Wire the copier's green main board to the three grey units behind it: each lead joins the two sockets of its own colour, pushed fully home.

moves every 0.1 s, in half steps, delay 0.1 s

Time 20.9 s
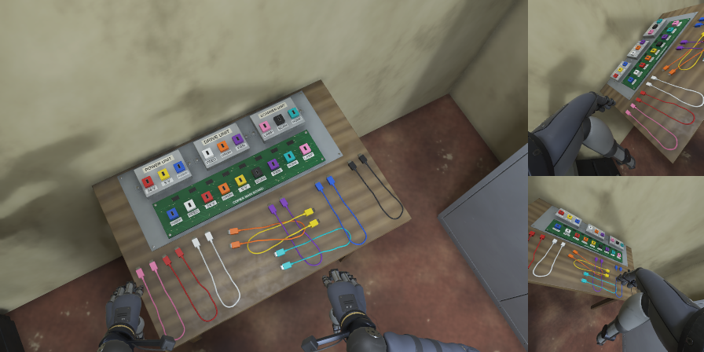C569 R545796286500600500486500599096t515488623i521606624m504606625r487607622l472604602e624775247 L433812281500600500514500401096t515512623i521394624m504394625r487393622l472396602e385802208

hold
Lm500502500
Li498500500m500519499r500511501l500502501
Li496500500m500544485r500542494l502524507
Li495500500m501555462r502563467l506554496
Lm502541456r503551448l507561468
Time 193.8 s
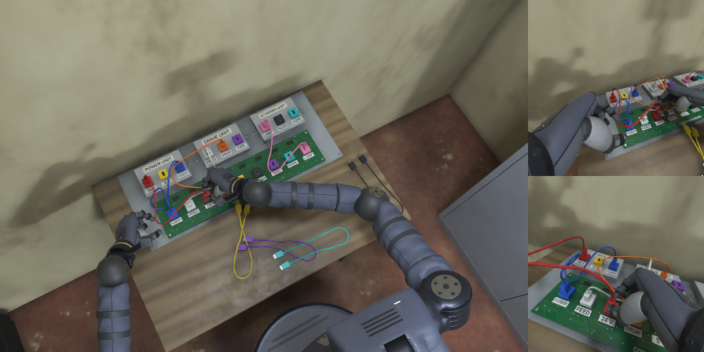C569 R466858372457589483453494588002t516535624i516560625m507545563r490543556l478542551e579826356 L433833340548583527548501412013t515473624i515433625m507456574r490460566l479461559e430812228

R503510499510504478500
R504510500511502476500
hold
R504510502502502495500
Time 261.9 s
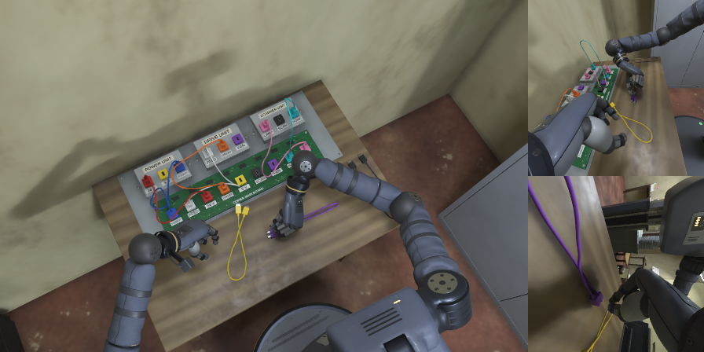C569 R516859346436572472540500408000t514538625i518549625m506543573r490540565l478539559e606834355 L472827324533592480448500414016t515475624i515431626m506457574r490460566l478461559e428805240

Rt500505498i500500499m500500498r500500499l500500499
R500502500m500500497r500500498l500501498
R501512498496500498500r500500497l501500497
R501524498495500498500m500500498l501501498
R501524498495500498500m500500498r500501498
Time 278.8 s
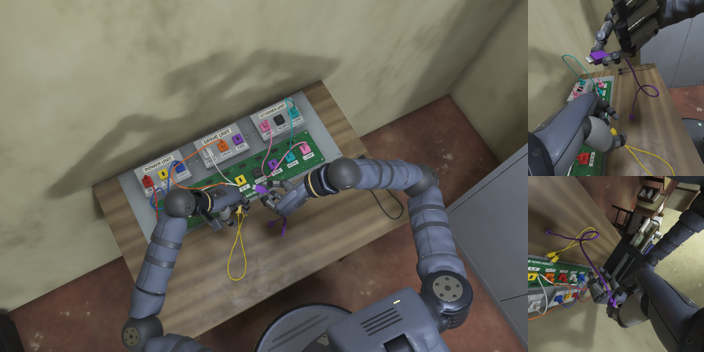C569 R505795354422541548468540414005t516532624i516558625m506545562r490543556l478542551e609812367 L491827346529592474434500425016t515475624i515431626m506457574r490460566l478461559e437808270

R480430520482528507500 L520500520500504500500
R481428518478526505500 L518500519500506500500e512492523
R483426519476526505500 L517500521
R483426519475524502500 L519498522501504498500
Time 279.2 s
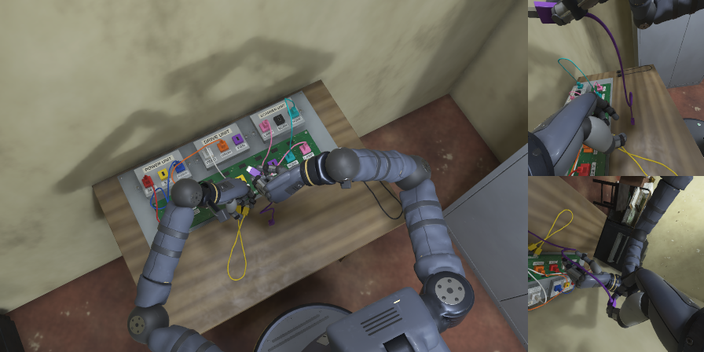C569 R501779359432546557449525418005t516532624i516558625m506545562r490543556l478542551e601802369 L495827351528592473431500427016t515475624i515431626m506457574r490460566l478461559e440807275

R484424517474522499500 L518500519500504500500
R485414513473520497500 L518500519500504500500
R490406509474520495500 L518500519500504500500
R496408505474518495500 L516500518502504501500
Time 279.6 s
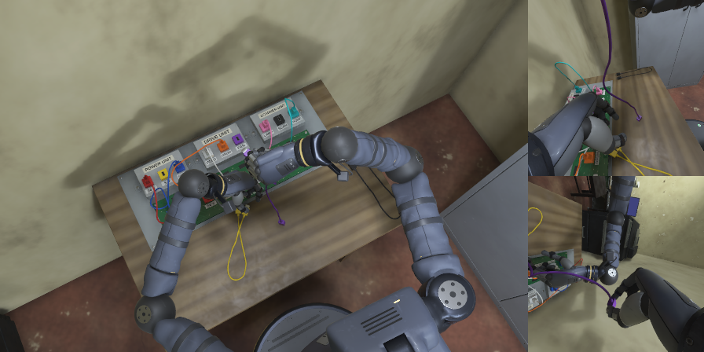C569 R498762362442559556435509424005t516532624i516558625m506545562r490543556l478542551e591789369 L499827355528592472429500429016t515475624i515431626m506457574r490460566l478461559e444807281

R497416501476514494500t501515495 L514498517
R500436500485510495500 L512498512500502500500
R500460500490506498500 L506500507
R500482500 L503500503
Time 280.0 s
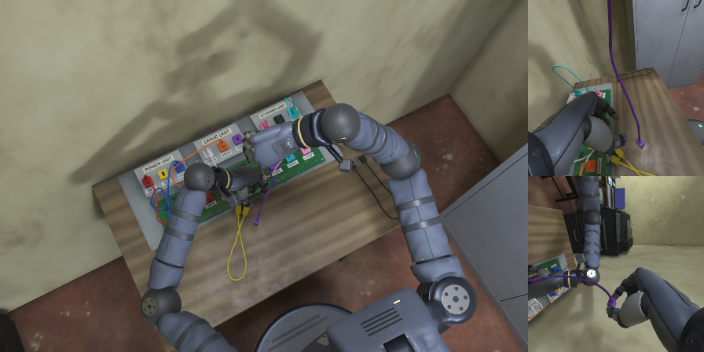C569 R498746363451570551428501430005t516532624i516558625m506545562r490543556l478542551e584773366 L502827359527592472428500431016t515475624i515431626m506457574r490460566l478461559e447806285

R500494500500502500500
L500500500
hold
hold
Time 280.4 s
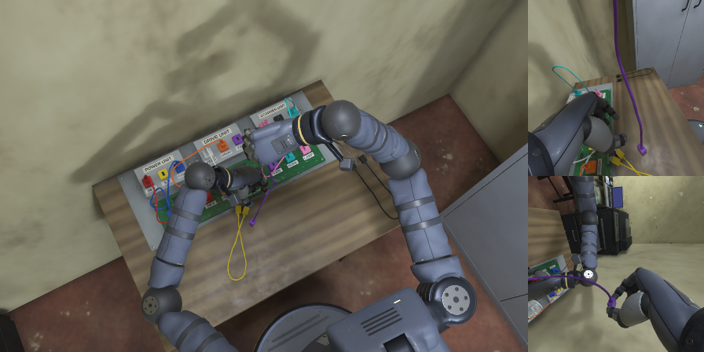C569 R498745363451571551428500431005t516532624i516558625m506545562r490543556l478542551e584770366 L502827359527592472428500431016t515475624i515431626m506457574r490460566l478461559e447806286

hold
hold
hold
hold
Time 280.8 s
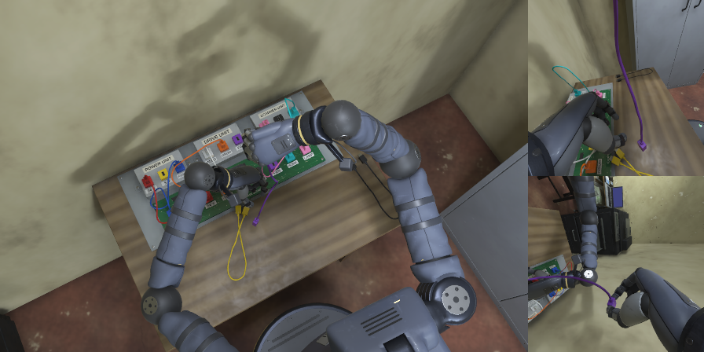C569 R498745363451571551428500431005t516532624i516558625m506545562r490543556l478542551e584770366 L502827359527592472428500431016t515475624i515431626m506457574r490460566l478461559e447806286

hold
hold
hold
hold
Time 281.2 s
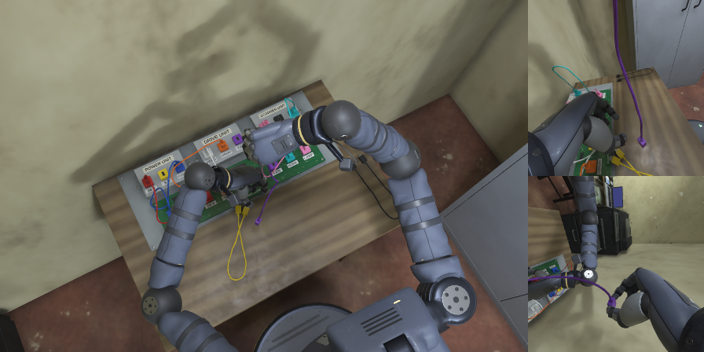C569 R498745363451571551428500431005t516532624i516558625m506545562r490543556l478542551e584770366 L502827359527592472428500431016t515475624i515431626m506457574r490460566l478461559e447806286

hold
hold
hold
hold
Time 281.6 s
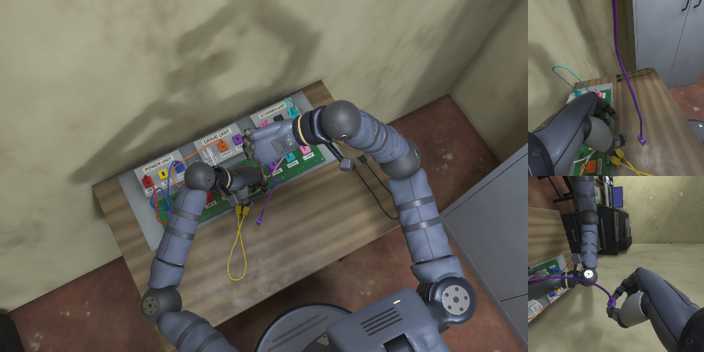C569 R498745363451571551428500431005t516532624i516558625m506545562r490543556l478542551e584770366 L502827359527592472428500431016t515475624i515431626m506457574r490460566l478461559e447806286

hold
hold
hold
hold
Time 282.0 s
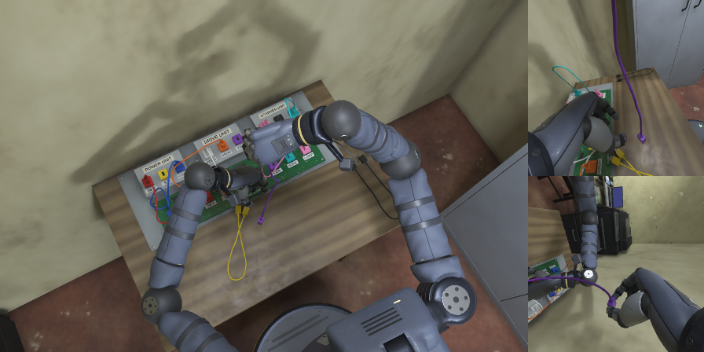C569 R498745363451571551428500431005t516532624i516558625m506545562r490543556l478542551e584770366 L502827359527592472428500431016t515475624i515431626m506457574r490460566l478461559e447806286

Rt500515495
hold
hold
hold
